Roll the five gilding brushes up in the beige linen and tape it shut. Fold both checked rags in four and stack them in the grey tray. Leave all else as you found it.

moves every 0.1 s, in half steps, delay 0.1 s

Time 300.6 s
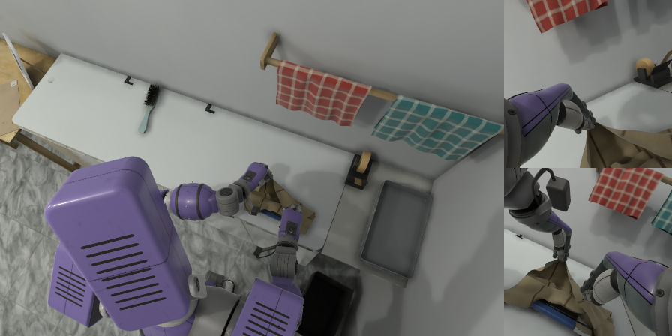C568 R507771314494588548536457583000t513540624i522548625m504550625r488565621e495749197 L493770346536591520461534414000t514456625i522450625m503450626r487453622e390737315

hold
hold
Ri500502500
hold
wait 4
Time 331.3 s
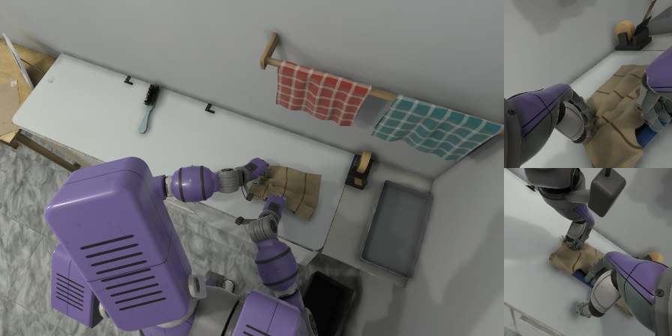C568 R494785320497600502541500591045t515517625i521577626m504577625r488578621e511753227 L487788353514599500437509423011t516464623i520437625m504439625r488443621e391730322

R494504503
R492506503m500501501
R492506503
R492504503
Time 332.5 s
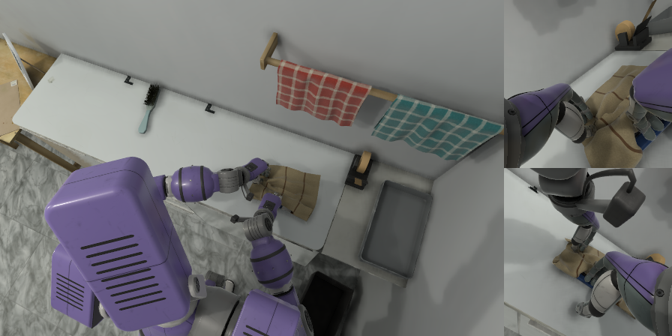C568 R491785321497600502541500591045t515517625i521577626m504577625r488578621e508753229 L487788353514599500437509423011t516464623i520437625m504439625r488443621e391730322

R497506492
R497506492m500499501
R496506490
R496506490
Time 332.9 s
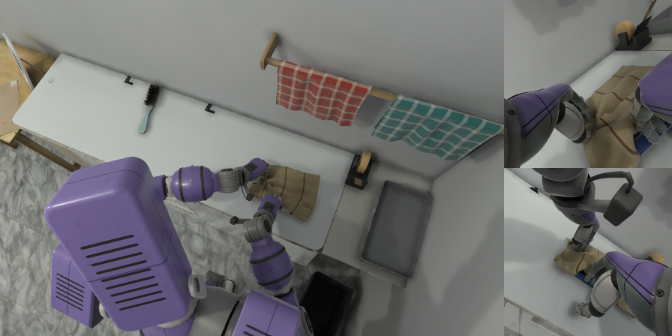C568 R490785320497600502541500591046t515517625i521577626m504579626r488578621e508753227 L487788353514599500437509423011t516464623i520437625m504439625r488443621e391730322

R497506492m500498500
hold
hold
hold
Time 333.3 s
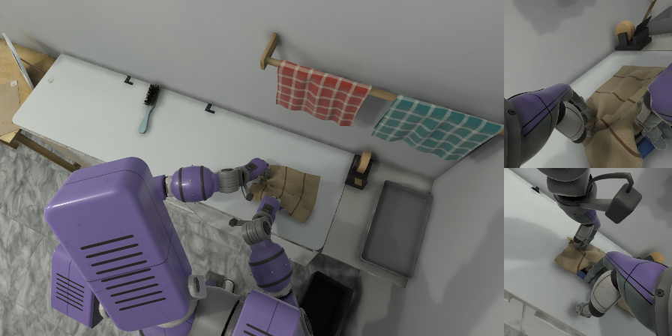C568 R490785319497600501541500591044t515517625i521577625m504576626r488578621e508754227 L487788353515599500437509423011t516464623i520437625m504439625r488443621e391730322

hold
Rm500501500
R502506500
hold
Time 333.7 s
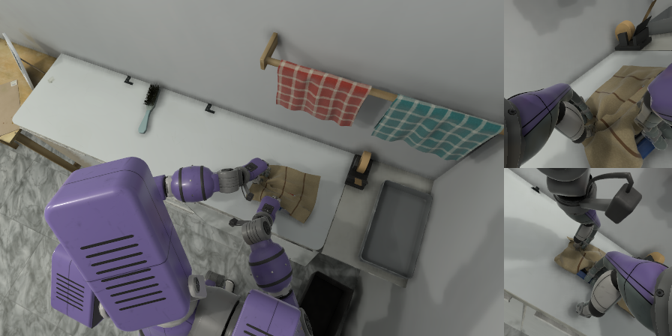C568 R490785319497600501541500591044t515517625i521576625m504576626r488578621e508753227 L487788353514599500437509423011t516464623i520437625m504439625r488443621e391730322

R500506500
R502508500i500501500m500502500
R506508497
R511506494i500502500
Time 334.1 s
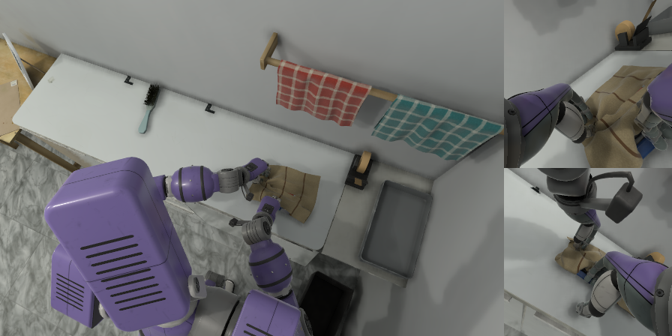C568 R490785319497600502541500591044t515517625i521576625m504576625r488578621e508753226 L487788353515599500437509423011t516464623i520437625m504439625r488443621e391730322

R513506494
R513508496
R511506496m500502501
R511506494i500502500m500503501
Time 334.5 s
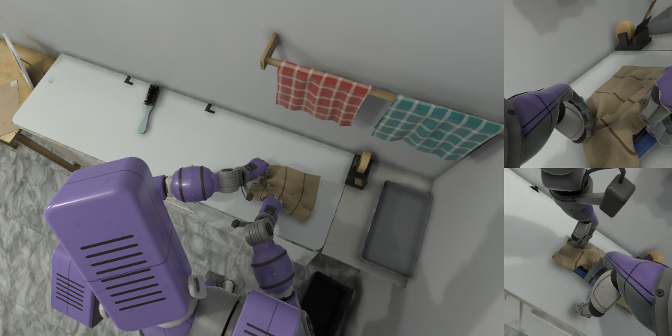C568 R492786318497600502541500591044t515517625i521577625m504576625r488578621e510753225 L487788353515599500437509423011t516464623i520437625m504439625r488443621e391730322

R511506494i500501500
R511506494i500499500
R511506496
R510506496
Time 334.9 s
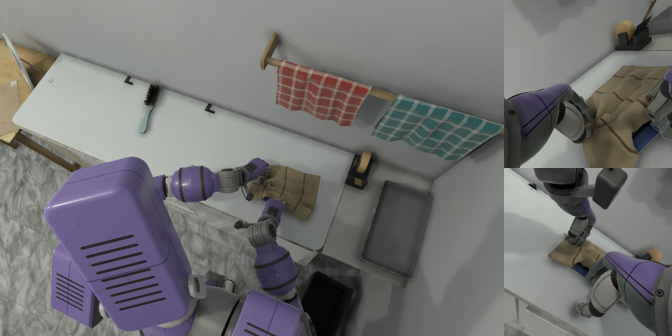C568 R494786317497600501541500591046t515517625i521577625m504578625r488578621e511753223 L487788353514599500437509423011t516464623i520437625m504439625r488443621e391730322

R510506496m499501501
R511504494
R511504496
R510504496
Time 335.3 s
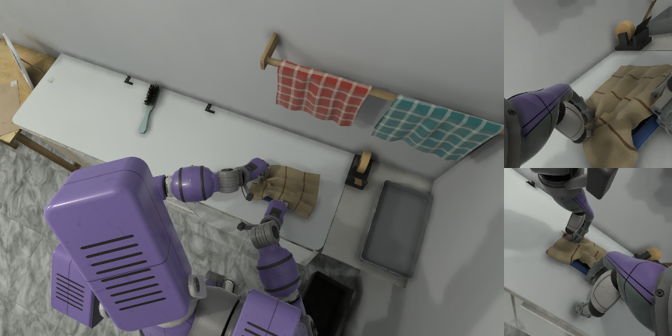C568 R496787316497600501541500591046t515517625i521577625m504578626r488578621e512752222 L487788353515599500437509423011t516464623i520437625m504439625r488443621e391730322

R508506497
R509506494m500500499
R511506494
R511506494
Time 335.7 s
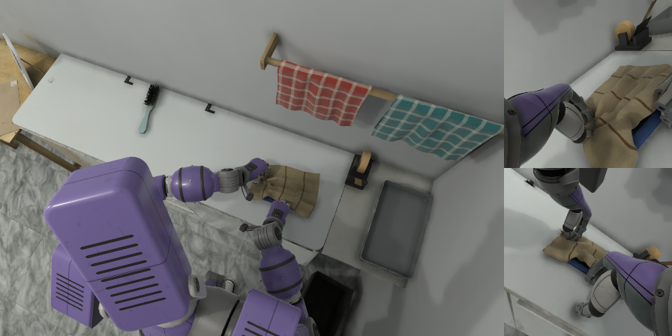C568 R498788315497600501540500591045t515517625i521577625m504578625r488578621e514752221 L487788353515599500437509423011t516464623i520437625m504439625r488443621e391730322

R511506494
R511508494m500500501
R511508494
R511508494
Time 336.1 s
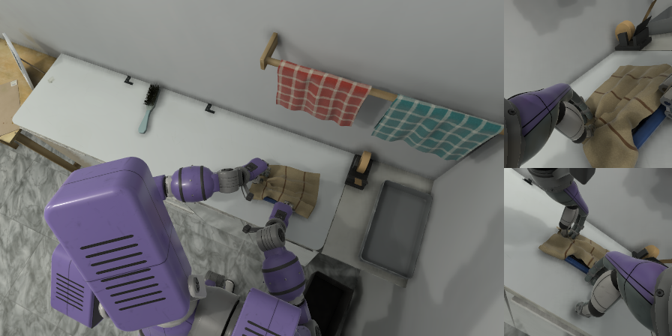C568 R500788314496600501541500591045t517517625i521577625m504577625r488578621e515751219 L487788353515599500437509423011t516464623i520437625m504439625r488443621e391730322

R511506494t498499499
R511508494t497499499
R511508494
R513506492t500500501
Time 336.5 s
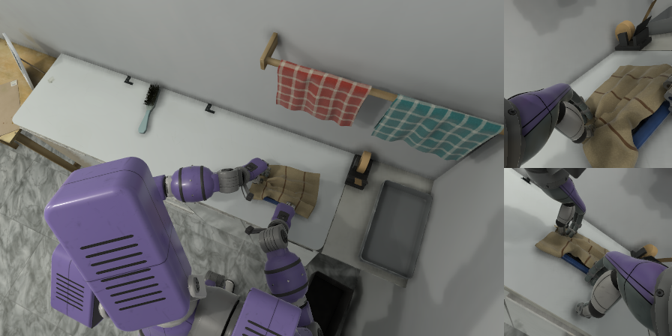C568 R502788313497600502540500591045t514516624i521577625m504576625r488578621e517750218 L487788353515599500437509423011t516464623i520437625m504439625r488443621e391730322

R513508492t501500501m500502502
R509508494
Rm500503502
hold
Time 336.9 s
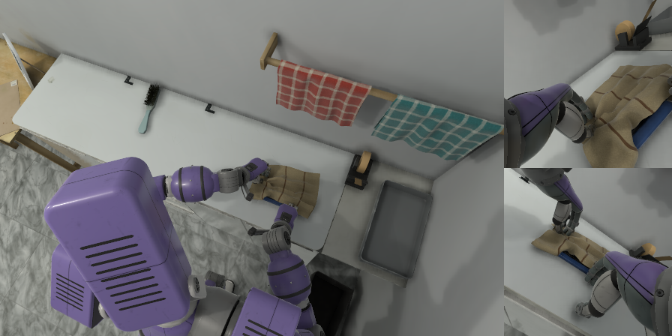C568 R504788312497600502540500591045t516516625i521577625m505575625r488578621e518750217 L487788353515599500437509423011t516464623i520437625m504439625r488443621e391730322

Rt499501499m499504501
hold
hold
Rm499504502
hold
Rt500500501m499504502
hold
Rm499505502
Rt500499500
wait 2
R502498498t500502500m500501501r500496500 L498498500i501499500r500499500
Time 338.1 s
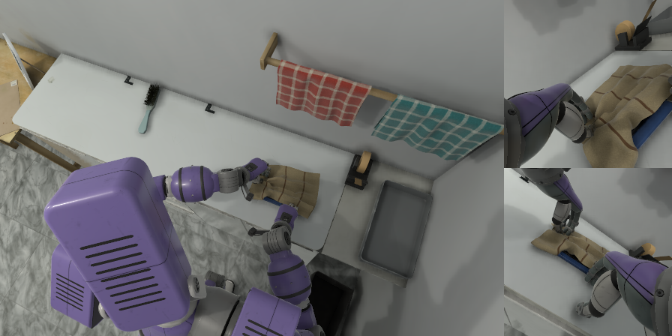C568 R504788312497600502540500591045t515517624i521577625m504576625r488578621e518750217 L487788353515599500437509423011t516464623i520437625m504438625r488443621e391730322

R501486496498500502500t500507499i500497500m500499500r500494500 L500488500t499510502i501495501m500495501r499493501
R502468498t501512498i500494499m500496498 L502474502t500513501i500490500m500489500r500490500
R502458502501500504500t500499500i500499500m500498499r500502500 L502464500498498500500t500512500i500489500m500487500r500487500
R510460510501498504500 L502466500496492501500r500490500
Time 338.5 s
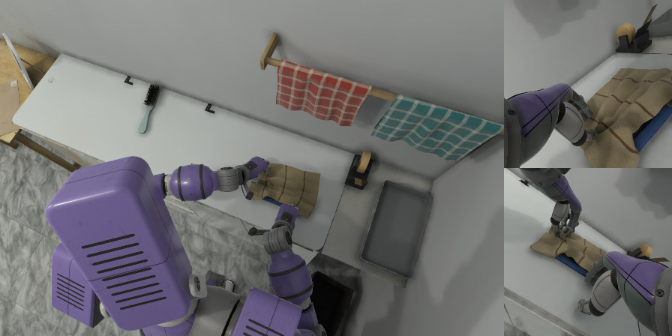C568 R505782311495600502540500591034t515525623i521573625m504575625r488573621e519749217 L487783353514599499438508422034t515477624i521429625m504429625r488433622e390729324

R518468521501496504500r500503500 L506472501496488501500r500491500
R526474530501496504500 L511478502498488500500
R528478534501498504500 L509482503498488500500
R529482538501498504500 L508486501498488500500
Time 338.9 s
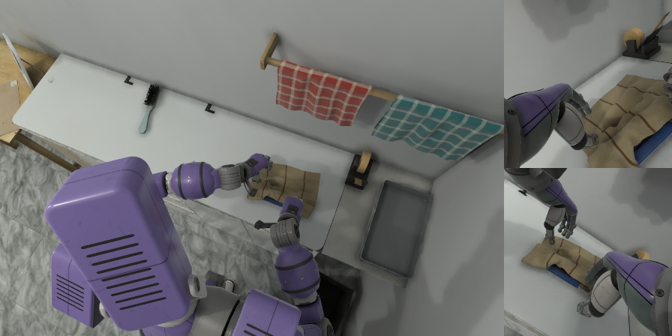C568 R509775317492600502538501592042t515518624i521575625m504575625r488576621e523748224 L489777353514599498445506416042t515481624i521425625m504424625r488425622e393729324

R529486538501496504500 L510488500498488500500
R529492540503496504500 L509492503498490500500
R532496541 L509496503496490503500
R530500542500498502500 L509498503496490503500
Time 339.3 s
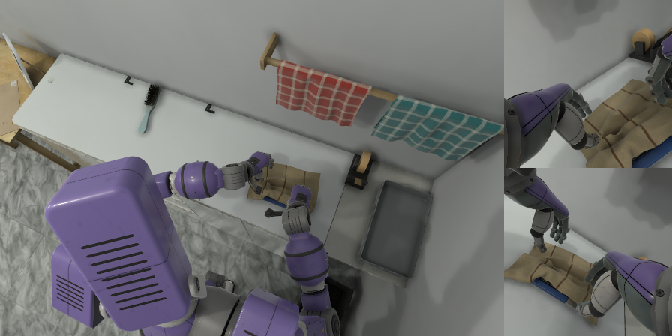C568 R516773326490599503536501593042t515518624i521575625m504575625r488576621e526747231 L491775353513599497452504412042t515481624i521425625m504424625r488424622e397729324

R530500542500498502500 L507498503496490501500
R530502542502498502500 L507498503496490501500
R528504542503498504500 L507500503498492502500
R527506540 L505500503498492502500e513496504
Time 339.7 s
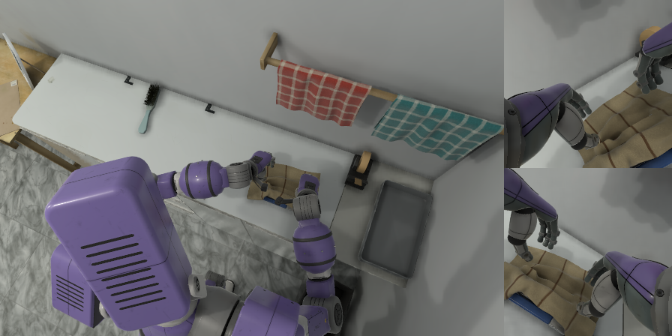C568 R522773335488599503534501594042t515518624i521575625m504575625r488576621e528745237 L492775354513599496458501409042t515481624i521425625m504424625r488424622e400729324

R527506540502498502500 L505500503496492501500
R522506533 L505500503498494500500
R514506524 L505500503498496500500
hold
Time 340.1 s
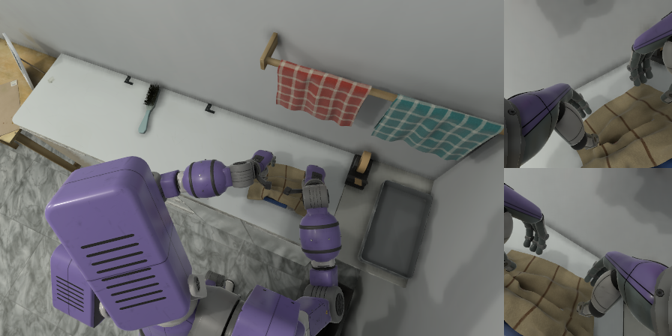C568 R527775343487599504533501594042t515518624i521575625m504575625r488576621e529743245 L493775355512599494463499407042t515481624i521425625m504424625r488424622e403729324

R503500504 L500500500500498500500
hold
R500500500
Rt500502500i500498500m500498500r500498500 L500502500t500499501i500502500m500502500r500502500
R497506505500498500500t500505500m500499500 L497506505500498500500t500496500m500501500
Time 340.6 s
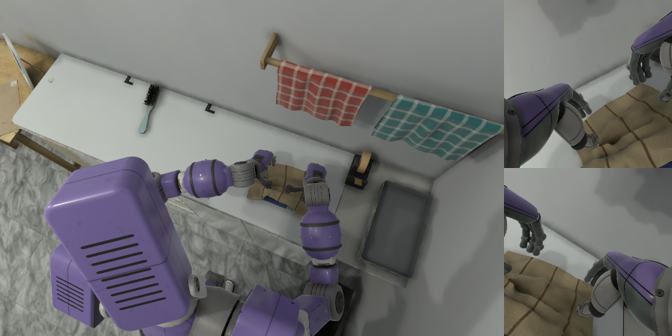C568 R527775344487599504533501594042t515518624i521575625m504575625r488576621e529743245 L493775355513599494464499407042t515481624i521425625m504424625r488424622e403729324

R494510513t500502500m500499500 L494510511500492500500t500499500m500502500
R492516522500498500500t500504499i500498500m500499500 L491516516500486500500
R492520524t500499500i500500501 L489520518502484500500t500501500
R494520521500498500500i500501500 L491522518502482500500
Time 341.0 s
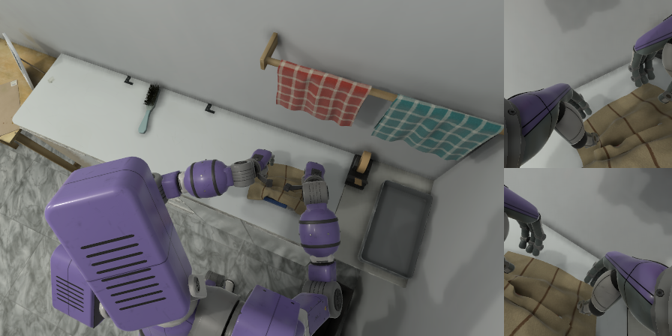C568 R526777347487599504532501595035t515522624i521572625m504573625r488574621e528743249 L492777357513599495471499404038t515480624i521427625m504426625r488426622e403730323

R493522517502498500500i500501500 L494522511500482500500
R495528509502498500500 L497528507500488500500
R498532502 L498530502502494500500
R500528500 L500528500
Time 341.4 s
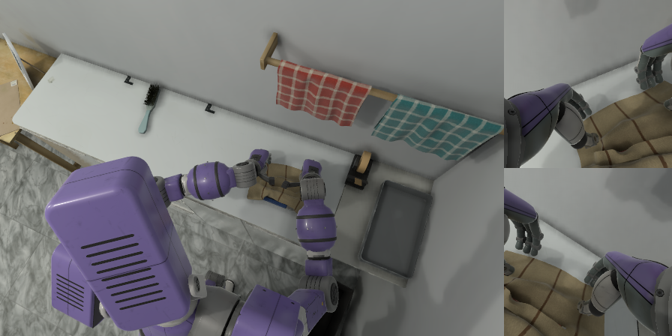C568 R525782350487599504530500595037t515521624i521573625m504573625r488574621e526743250 L491782360513599497481500402038t515480624i521427625m504427625r488426622e405732321

R500522498 L500522500500498500500
R500512500 L500512500
hold
hold
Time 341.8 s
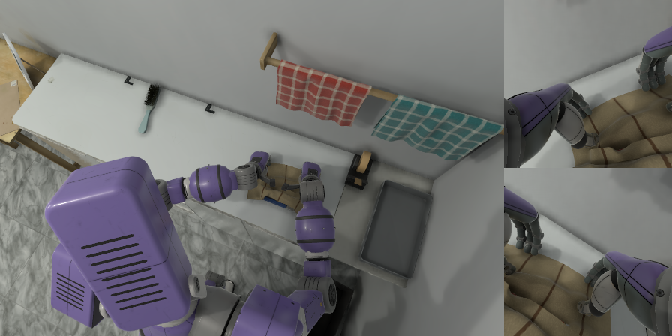C568 R525787350487599504530500595037t515521624i521573625m504573625r488574621e525744250 L491787360513599498483500402038t515480624i521427625m504427625r488426622e406734320

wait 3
R500502500 L500502500
R500504500 L500504500
R500506500 L500506500
R500506500 L502506500
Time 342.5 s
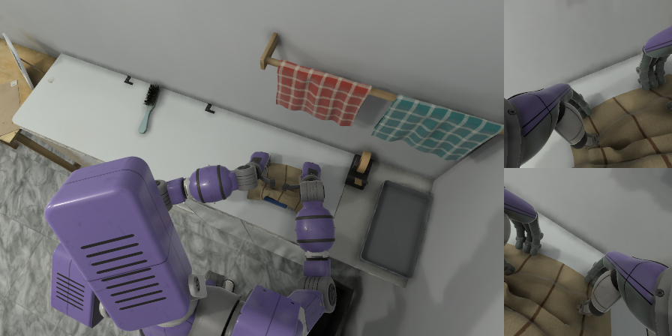C568 R525787350487599504530500595037t515521624i521573625m504573625r488574621e525744250 L491787360513599498483500402038t515480624i521427625m504427625r488426622e406734320

R498508498 L502506500
Rm500501501 L502508498
hold
L500506498
Lm500499501
